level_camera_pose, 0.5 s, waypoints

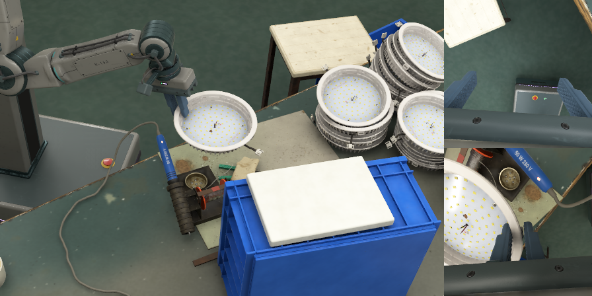R -33 1145 1178, 25 97 -2, -89 24 39, 15. L 268 1128 1713, 0 100 0, -20 0 -98, 110. Camera 1357, 4 73 68, 100 -6 0
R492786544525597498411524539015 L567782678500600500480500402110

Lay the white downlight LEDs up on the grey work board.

R531785584526597495415525547000 L567783679500600500480500402110
